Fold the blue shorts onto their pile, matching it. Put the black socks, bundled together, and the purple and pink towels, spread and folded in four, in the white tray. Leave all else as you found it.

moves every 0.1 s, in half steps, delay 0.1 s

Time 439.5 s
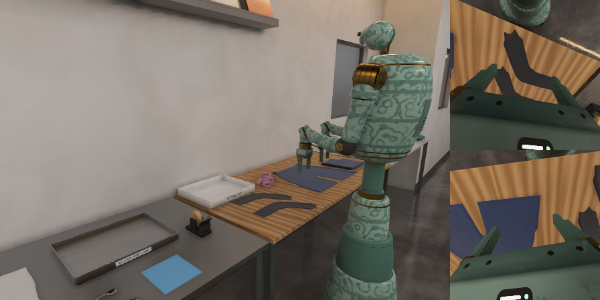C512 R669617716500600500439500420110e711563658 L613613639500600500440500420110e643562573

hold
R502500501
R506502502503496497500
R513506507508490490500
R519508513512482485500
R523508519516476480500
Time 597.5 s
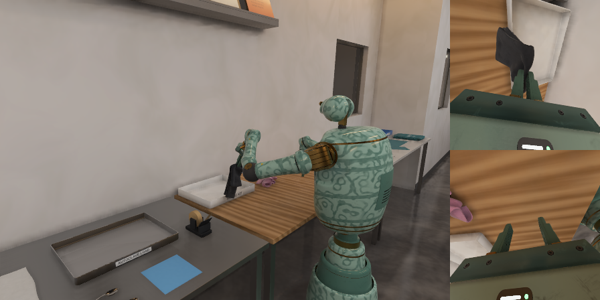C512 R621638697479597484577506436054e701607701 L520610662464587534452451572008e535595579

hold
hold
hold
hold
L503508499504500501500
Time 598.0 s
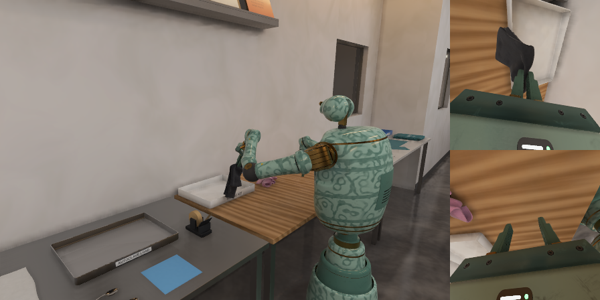C512 R621638697479597484577506436054e701607701 L520610662464587534452451572008e535595579

L505518498507500505500
L506528496508500507500
L506534494509500510500
L510536491511500510500
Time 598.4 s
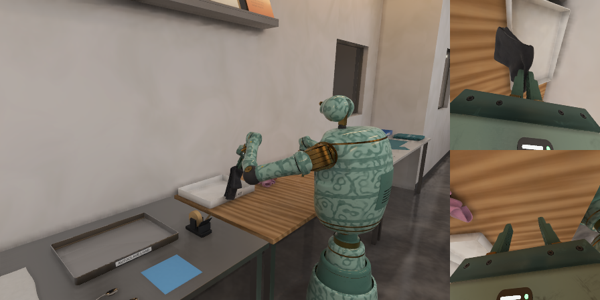C512 R621638697479597484577506436054e701607701 L521615661460583539454445570008e536601574

L512536489512500508500
L513534488508500507500
L515532486506500506500
L519532483506500506500
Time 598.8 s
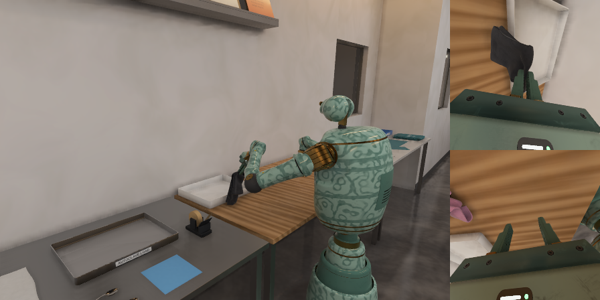C512 R621638697479597484577506436054e701607701 L523623659455577544457438566008e537608568

L522530480506500506500
L523528478506500506500
L523528478504500506500
L524528479505500504500
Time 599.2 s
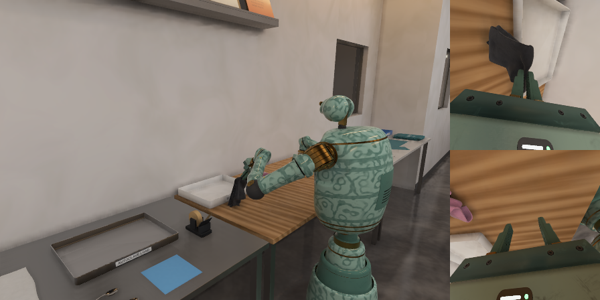C512 R621638697479597484577506436054e701607701 L528630655451573548461433562008e539613561

L524528479505500504500
L524530479504500506500
L523528478504500506500
L523528478
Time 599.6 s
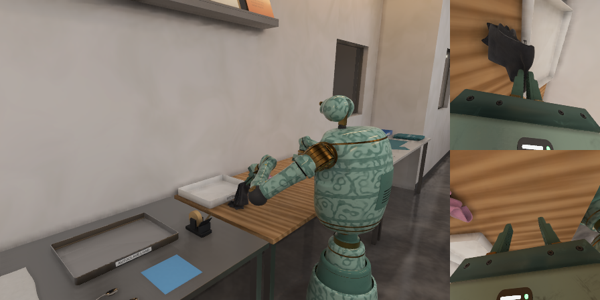C512 R621638697479597484577506436054e701607701 L533636650448569551463429560008e541618555

L524530479502500501500
L524528479504500501500
L523526478503500503500
L523526478
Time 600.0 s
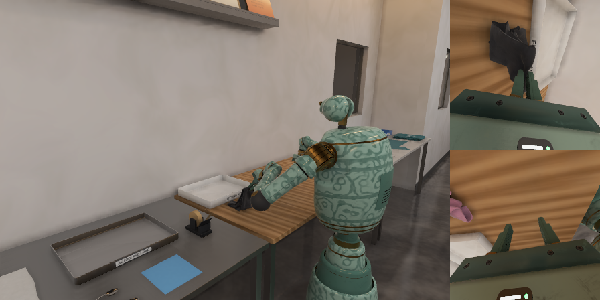C512 R621638697479597484577506436054e701607701 L539643645447567552464427558008e543621550

L525528477501500503500
L525526477503500503500
L525526477
L525526477502500501500
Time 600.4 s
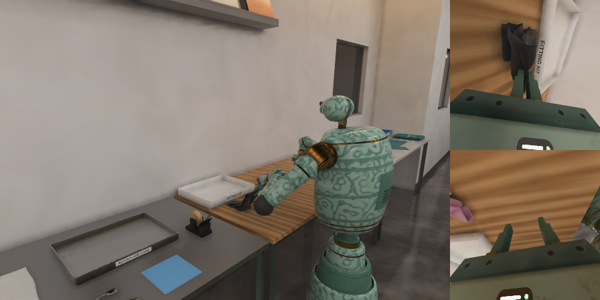C512 R621638697479597484577506436054e701607701 L544649640446565553466425557008e546624545

L527524478
L530522476
L530522476498500499500
L528524476
